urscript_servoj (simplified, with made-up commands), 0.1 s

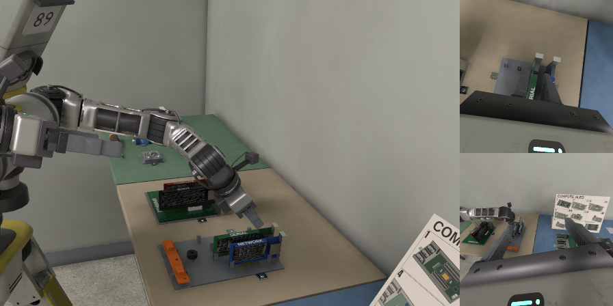R joints 8 75 52 140 -80 71 11, 337 -254 418, 83 48 -29, 54 -81 22, 110. L joints 78 14 -80 81 -140 96 83, 587 80 114, 53 28 -80, 39 -92 -7, 27. Torso joints 414. Base. Camera 542 -867 665, -2 93 -38, 100 4 5
right: servoj([0.1361, 1.3100, 0.9076, 2.4483, -1.3949, 1.2400, 0.1848])
right: rq_move(0)
left: servoj([1.3607, 0.2411, -1.3925, 1.4070, -2.4407, 1.6734, 1.4489])
left: rq_move(192)
set_torso([0.414])
set_base([0.000, 0.000, 0.0000])

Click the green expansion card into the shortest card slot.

right: servoj([0.1360, 1.3092, 0.9075, 2.4482, -1.3947, 1.2398, 0.1842])
left: servoj([1.3551, 0.2442, -1.3949, 1.4074, -2.4453, 1.6634, 1.4505])
